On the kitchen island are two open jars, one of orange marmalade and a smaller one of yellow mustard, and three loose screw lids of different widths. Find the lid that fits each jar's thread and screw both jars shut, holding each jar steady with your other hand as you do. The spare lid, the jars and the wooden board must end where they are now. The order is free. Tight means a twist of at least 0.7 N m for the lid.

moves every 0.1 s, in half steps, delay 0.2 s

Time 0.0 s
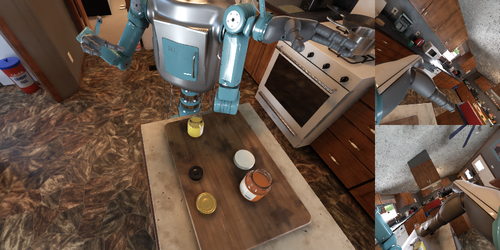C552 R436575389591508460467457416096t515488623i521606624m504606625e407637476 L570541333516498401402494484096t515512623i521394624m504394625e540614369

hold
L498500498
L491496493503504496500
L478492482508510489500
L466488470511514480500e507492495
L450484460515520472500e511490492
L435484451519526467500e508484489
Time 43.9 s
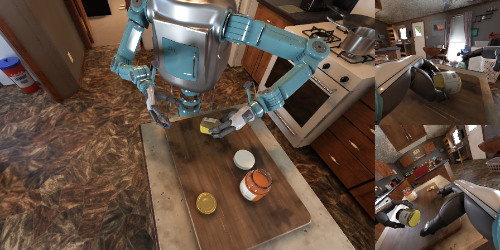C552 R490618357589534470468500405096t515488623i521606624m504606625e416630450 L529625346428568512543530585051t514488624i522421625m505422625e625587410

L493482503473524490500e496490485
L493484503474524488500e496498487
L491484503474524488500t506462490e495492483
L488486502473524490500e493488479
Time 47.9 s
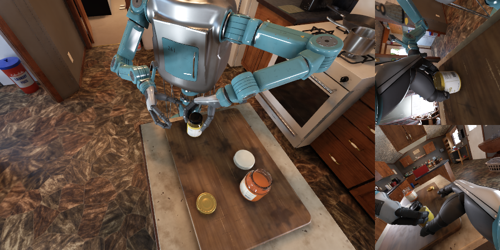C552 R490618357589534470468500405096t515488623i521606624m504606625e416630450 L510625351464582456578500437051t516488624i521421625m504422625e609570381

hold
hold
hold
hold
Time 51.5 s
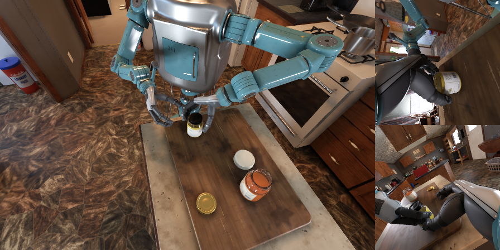C552 R490618357589534470468500405081t515499625i521595626m504595625e416630450 L510625351466583456580501440075t515498624i521409626m504409625e609570380

L496484497524476492500
L496484497524476492500
L498484498524474492500
L498484498526474490500
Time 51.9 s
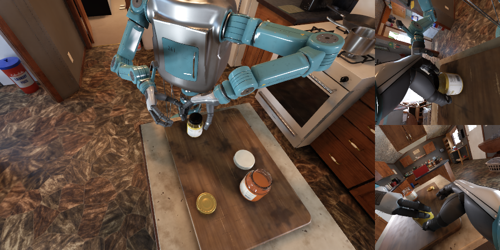C552 R490618357589534470468500405081t515499625i521595626m504595625e416630450 L510622351478591466589504454074t515498624i521409626m504409625e606567378

L496486497526474490500
R513508496 L496486497524474492500
R530516489 L498486498524474492500
R547524483 L500486498522476491500
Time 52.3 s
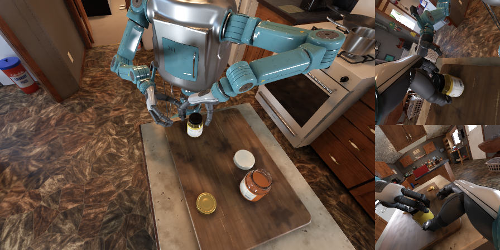C552 R490618357589534470468500405081t515499625i521595626m504595625e416630450 L510619351490598481596504473074t515498624i521409626m504409625e603564376

R558528479 L500488498519480493500
R558526481 L498492498515486494500
R553520482 L498496500509492497500
R543516486 L500498500504496499500
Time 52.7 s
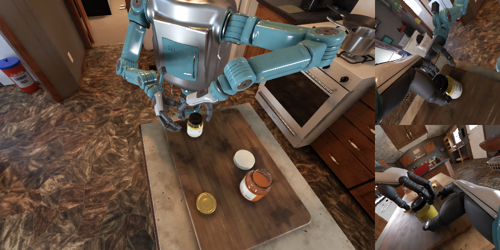C552 R499623354589534470468500405081t515499625i521595626m504595625e424632447 L510616351498600496600501491074t515498624i521409626m504409625e600561374

R532512489e518496487
R519506495e504492488 Le500492502
R507502497
hold
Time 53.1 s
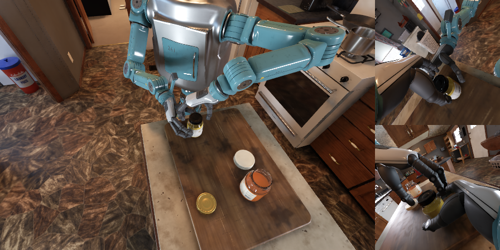C552 R508626351589534470468500405081t515499625i521595626m504595625e433633444 L510616351500600500600500495074t515498624i521409626m504409625e600561373

hold
Rt500501500m500498500 Lt500498500i500501500m500502500
R498500498t500507500i500494500m500493500 L500502498t500495500i500504500m500505500
Rt500511500i500489500m500488500 Lt500495500
Rt500511500i500489500m500488500 Lt500495500i500504500m500505500
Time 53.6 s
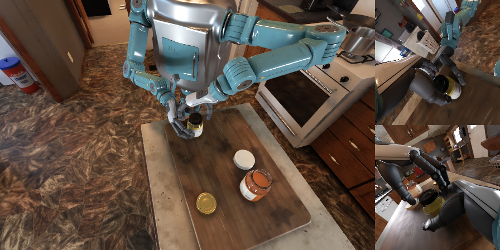C552 R510627350589534470468500405081t515499625i521595626m504595625e433632444 L510616351500600500600500495073t515498624i521409626m504409625e599560374

Rt500510500i500490500m500488500 Lt500499500i500499500m500501500
Rt500510500i500489500m500488500 Lt500493500i500504500m500503500
Rt500504500i500489500m500501500 Lt500498500i500502500m500501500
Rt500512499i500495499m500497499 Lt500495500i500503500m500502500
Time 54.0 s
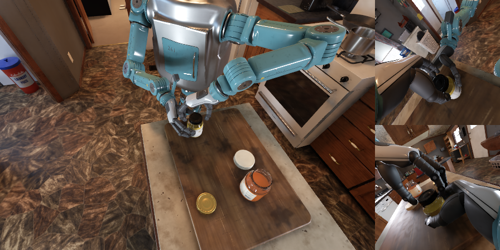C552 R509627350589534470468500405056t515511625i521583626m504582625e433632444 L510616351500600500600500495063t516492624i521413626m504415625e599560374

Rt501527495i499488497m500493497 Lt500502500m499500500
Rt503538491i499480496m500488497 Lm500499500
Rt503536491i499479496 Lm500499500
Rt503537490i500476495m501484497
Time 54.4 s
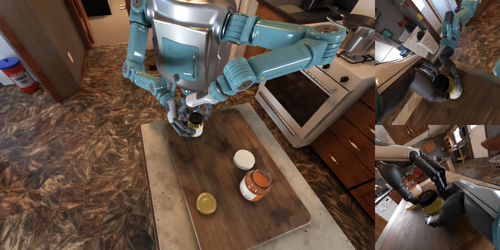C552 R510627350589534470468500405053t515512625i521580625m504580625e433632444 L510616351500600500600500495058t516489624i521415626m504416625e599560374

R500500500
hold
Lt500497500i500502500m500503500
Lt500491500i500508500m500508500
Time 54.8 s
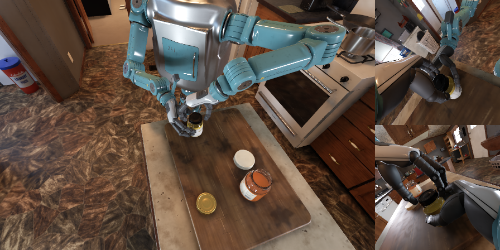C552 R510627350589534470468500405051t516513625i522579625m504580625e433632444 L510616351500600500600500495060t515491624i521416626m504415625e599560374

Lt500488500i500511500m500512500
Lt500489500i500512500m500512500
Lt500501500i500501500m500500499
Lt501487497i500508498m500502498
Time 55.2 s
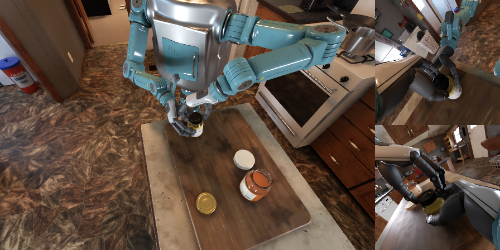C552 R510627350589534470468500405051t516514625i522579625m504580625e433632444 L510616351500600500600500495046t515484625i521422626m504423626e599560374

L500500500t502472493i499516496m500506497
Lt503464489i499523494m500511497
L500498500500502500500
L500498498500520500500t503464489i499526493m501514497
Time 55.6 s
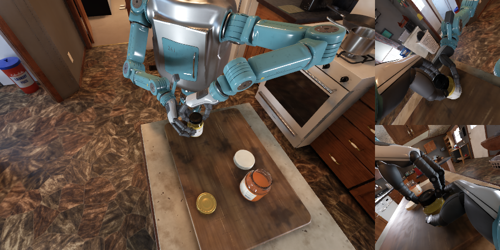C552 R510627350589534470468500405051t516514625i522579625m504580625e433632444 L510616351500600500600500495043t515482624i521424625m504424625e599560374

L499498496500538500500
L499498496500546500500m501513497
L498498498500548500500
L498500498500550500500
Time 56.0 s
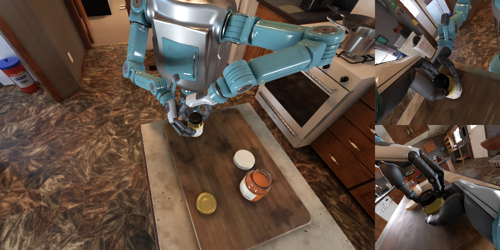C552 R510627350589534469467500405051t517513625i522579625m504580625e433632444 L510616350500600500598500481042t518482624i520424625m504426625e597560372

L498500498500548500500t493464488m501510497
L500500500500532500500
Lt489465488e490494496
Rt499538489m500487497
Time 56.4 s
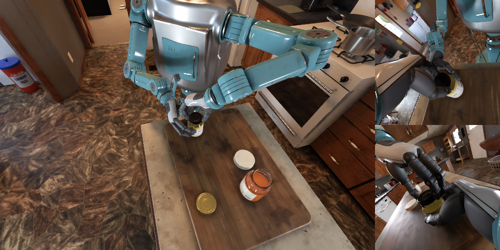C552 R510627350588535469466500406051t518513625i522578625m504579625e434633444 L509616349500600501586500449040t525481624i520424625m503428625e590561367

Lt487465488m503509497
Lt495474493i501520496m502507498
Lt496491498i500507499m501503499
Rt498539489i499479495m501488498 Lt500501500i499500500m499500500
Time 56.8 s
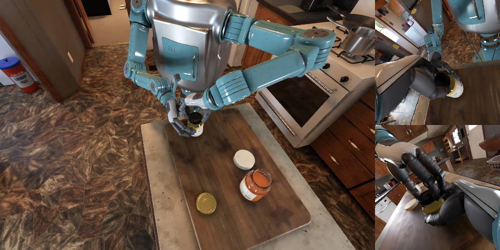C552 R510627350588535468466500406050t518512625i522577625m503578624e434633444 L509616349500600500584500446040t524481624i520423625m502428625e589560367

Lt499501500i499499500m500499500
Lt498502500i500499500m500498500
Lt499502500i500499500m500497500
Lt497506500i501496500m501494500
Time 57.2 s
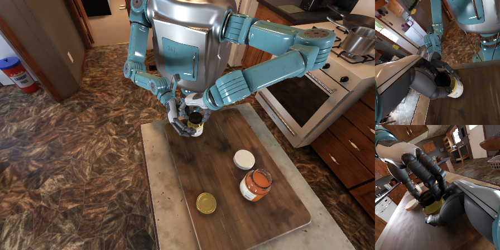C552 R510627350589534469467500406051t516512625i522577625m504579624e433633444 L509616350500600500584500445043t526482624i519421626m501427625e589560367

Lt494511500i501489499m501487499
Lt493509501i502490500m502490500
Lt494505500i501496500
Lt496501500i501502500m501499500
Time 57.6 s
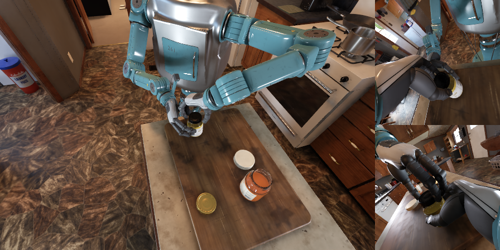C552 R510627350589534469467500405051t515513625i522577625m504579625e433632444 L509616350500600500583500444052t524486624i520418626m502421625e589560367

Lt497499500i500504500
hold
hold
Rt500520497i499489498m501493499 L500492500500494502500t499506500i500494500m500494500
Rt499500500i500499500m500499500 L500482500502486502500t499512500i500489500m500489501
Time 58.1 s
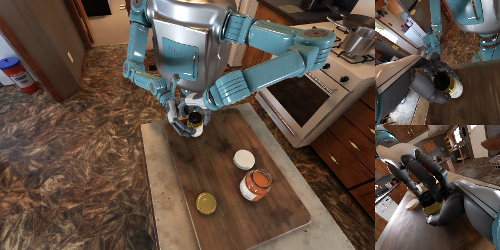C552 R510627350589534470468500405051t515513625i522577625m504579625e433632444 L509616350500600500583500444065t516493625i521413625m504413625e589560367

Rt500499500i500501500m500501500 L500474498504478503500t500516499i500486500m500485500
Rt500499500i500501500m500501500 L500468498505470505500t500511499
Rt500499500i500502500m500502500 L505466495505466507500i500495499
Rt500498500i500502500m500503500 L509468491505466505500
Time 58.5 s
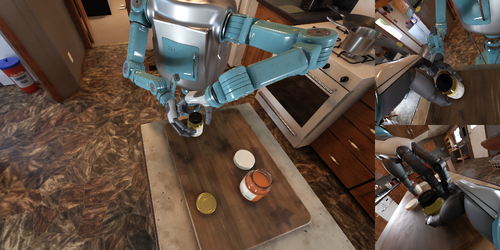C552 R510627350589534470468500405054t515510625i522579625m504580625e433632444 L509613349499600502588502453087t515504625i521402626m504402626e591560368

Rt500493499i500509500m500509500 L514474486507464505500
R498498502t500490499i499513500m500513500 L517480480507464505500
R485492506t500487500i499516500m500516501 L522486475505464507500e529504523
R468484511t500486499i499513500m500517500 L525492471505464507500
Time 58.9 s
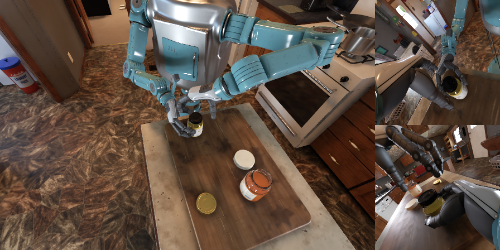C552 R509627350589534470468500405062t515507624i522583625m504585625e433632444 L511606348494600505597507477096t515509624i521397625m504397625e598560373

R451474517t500488499i500509500 L525494470505464505500
R439468517i500507499 L527494468505464505500
R433466500500504500500 L527494468505464505500
R435468478500508500500 L529496468505464505500
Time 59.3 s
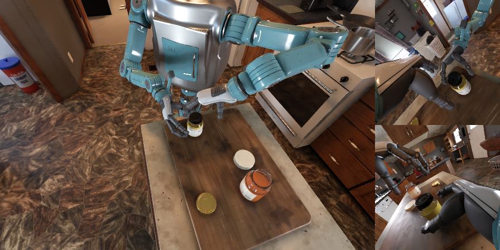C552 R505625352589534470468500405094t515493624i521601626m504603625e427632445 L515604343488599507599512501096t515509624i521397625m504397625e604562377

R441474450500512500500e481472481 L530496466505464505500
R450482429500516500500e499472469 L527496468505464507500
R461484429500516500500e511476467 L527496468505464507500
R469488440500514500500e513480472 L529496468505464505500
